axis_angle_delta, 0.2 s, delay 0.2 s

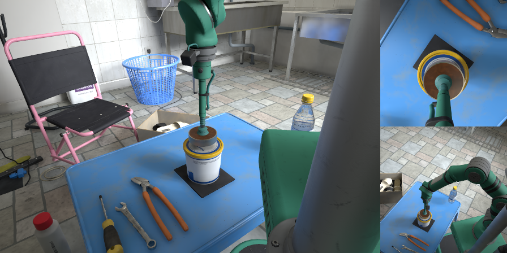R 361 327 551, 0 0 -100, 0 100 0, 0. Camera -199 246 889, 86 18 -49, 18 -98 -4

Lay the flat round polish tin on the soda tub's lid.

position: 0.0 -0.1 -0.6; rotation: -0.97 -0.23 0.00 0.2
